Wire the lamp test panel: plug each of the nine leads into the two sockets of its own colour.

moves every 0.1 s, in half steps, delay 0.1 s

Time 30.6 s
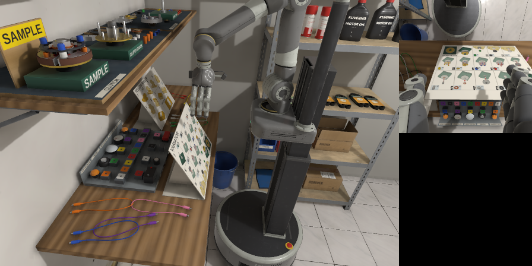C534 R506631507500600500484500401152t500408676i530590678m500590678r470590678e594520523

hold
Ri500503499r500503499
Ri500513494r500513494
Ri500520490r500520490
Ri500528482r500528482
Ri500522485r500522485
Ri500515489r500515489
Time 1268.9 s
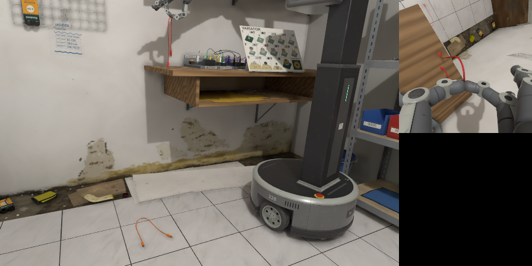C516 R460448650450587502414450508000t500487659i530597675m500506662r470598675e579337651

R536552509491498488500
R540550510493498492500e506516536
R546548512495500493500e508510531
R546544514
R549544515499498498500
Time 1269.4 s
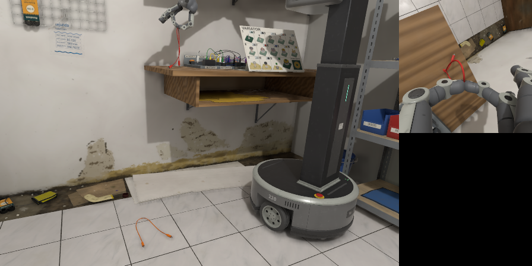C516 R470461653458591496410458510000t500487659i530597675m500506662r470598675e579341660

R550542517501496497500
R552540516501496497500
R551540514501496497500
R549542515501496497500
R549544515501496493500
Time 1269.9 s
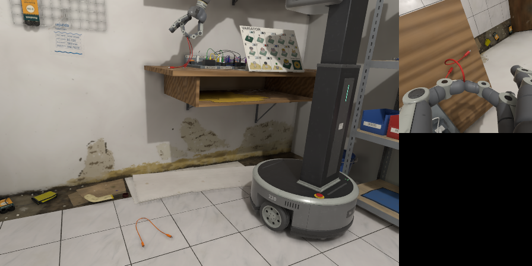C516 R485474658460591496409460506000t500487659i530597675m500506662r470598675e582341665

R548544513500496489500
R546544514499498487500
R546546514499498486500
R546546512499498486500
R546544512499500487500
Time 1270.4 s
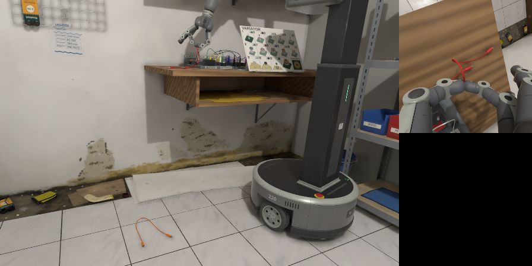C516 R497486661469595494405470504000t500487659i530597675m500506662r470598675e582344669

R546546512502504488500
R546546512504506490500
R546544512507508491500
R546544514508508493500
R547542516506506493500t500505497m500492495r500499500
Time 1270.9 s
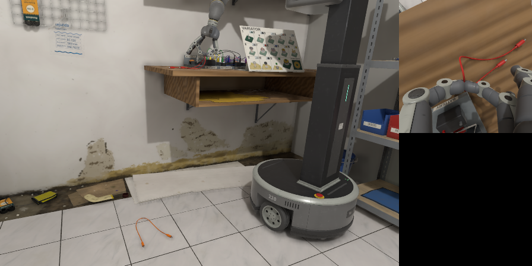C516 R510499665479598499403479508000t500487659i530597675m500506662r470598675e579348668

R550542517503504492500t500504497m500493495
R545536516500500494500
R538526515494496496500
R525514507494496496500r500501500
Rt500505497m500492495
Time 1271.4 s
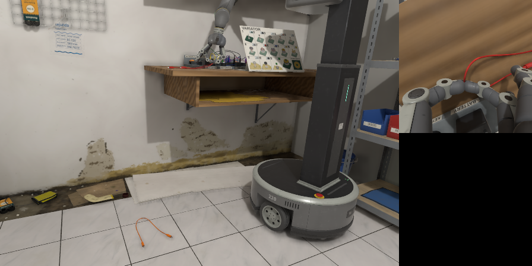C516 R522509669484599498402484508000t500487658i530597675m500506661r470597675e578352669

Rt500504498m500493496r500499500
Rr500499500
hold
hold
Rr500501500
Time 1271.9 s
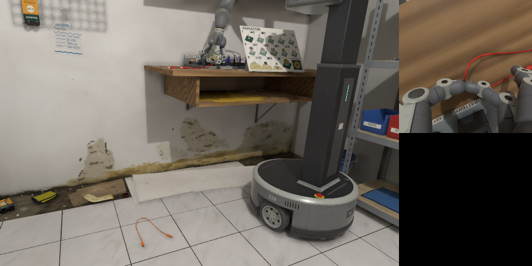C516 R523509669485599498401485508000t500487658i530597675m500506661r470596675e579353671

R500500500i500501499
R501500502501500497500t500500498i500508496m500499497r500508496
R501500502501500493500t500491499i500519489m500511498r500517490
R499500498501500491500t500486500i500521487m500519499r500520488
R497500499501500493500t500486500i500516489m500518500r500518488
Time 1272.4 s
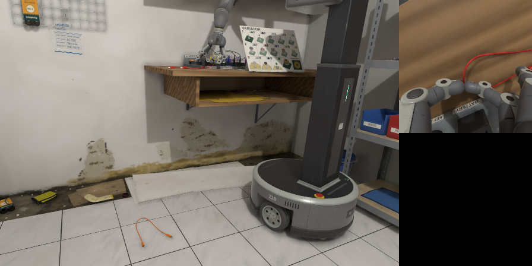C516 R523509669488599499401488508003t500484657i530609669m500510659r470608670e578353671

R500500500501500493500i500512490r500513489
R501500502501500491500
R500500500501500491500t500498500
R500500500501500491500r500505496
R498498501501500493500
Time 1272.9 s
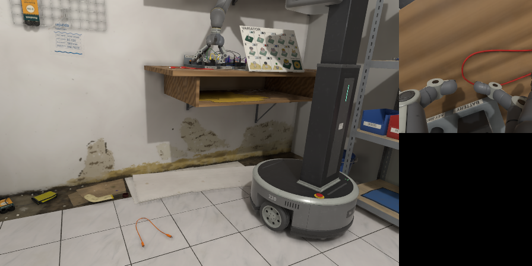C516 R523509669497600500400497508030t500472657i530624657m500525660r470620661e577355670

R498498501501500493500
R500494500
R499488498
R500474500
R500462500
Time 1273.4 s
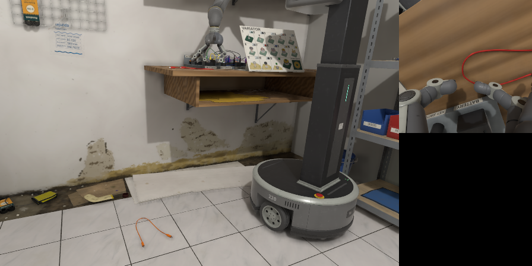C516 R522507669500600500400500508030t500472658i530624657m500525660r470623658e576355669

R502450499
R500446500e524462506
R500464500
hold
hold
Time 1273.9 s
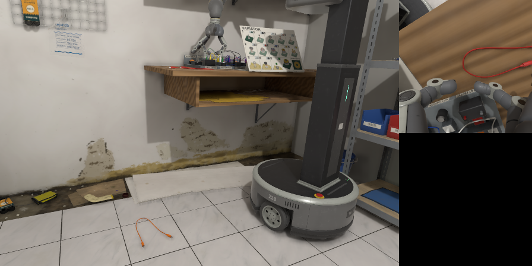C516 R523495669499600500400499508030t500472658i530624657m500525660r470623658e581347669

hold
hold
hold
Re504502500
R500498500
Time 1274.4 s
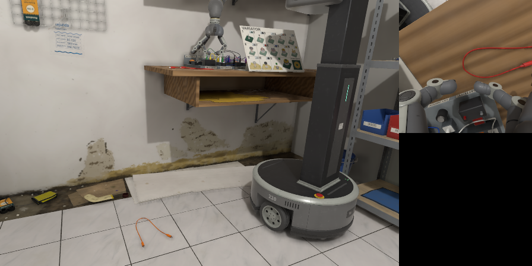C516 R522496669500600500400500508030t500472658i530624657m500525660r470623658e581347669

Re506502500
Re508504499
Re510508498
Re512508497
Re512508497
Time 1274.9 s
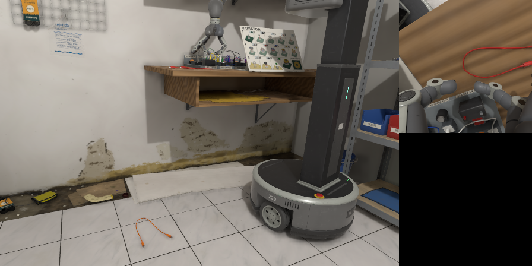C516 R522496669500600501400500508030t500472658i530624657m500525660r470623658e583348669

Re512510497
Re514512499
Re516514498
Re517514495
R500498500e517516495
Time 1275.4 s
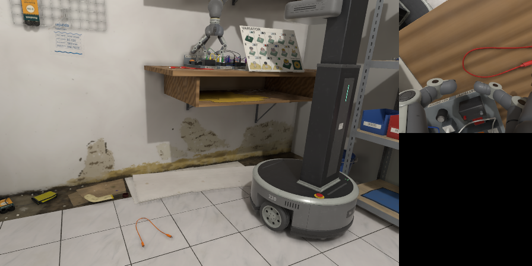C516 R522495669499600501400499508030t500472658i530624657m500525660r470623658e588352668

Re517516495
Re517516495
Re517518495
Re517520495
Re517520493
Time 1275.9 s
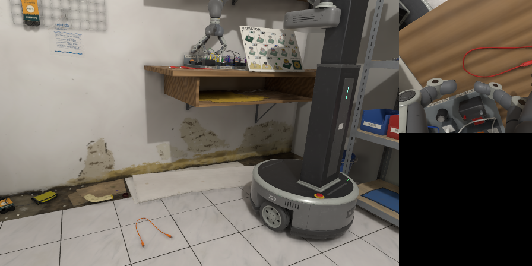C516 R522495669500600501400499508030t500472658i530624657m500525660r470623658e592355667

Re517520493
Re517520493
Re517522493
R500500500e517522493
Re517522493
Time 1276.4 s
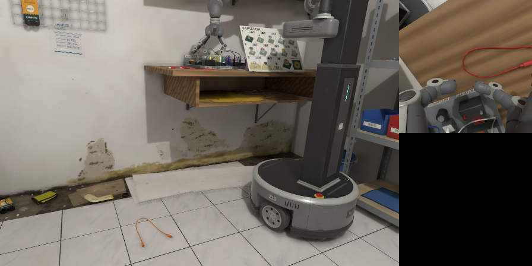C516 R522495669500600500400499508030t500472658i530624657m500525660r470623658e597361665

Re516522491
Re516524491
Re515522494
Re511520496
Re509516494
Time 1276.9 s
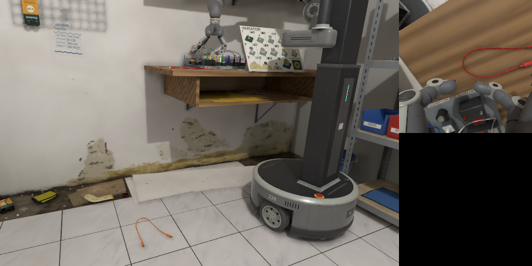C516 R522495669500600501400499508030t500472658i530624657m500525660r470623658e602367663

R500502500e507514495
Re505512496
hold
Re502506499
R500502500
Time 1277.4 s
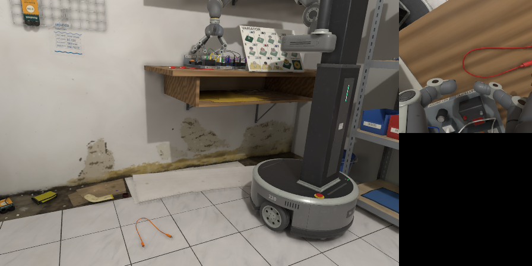C516 R522495669500600500400500508030t500472658i530624657m500525660r470623658e604370662

hold
hold
hold
Re494496481
Re488492466
Re488492466
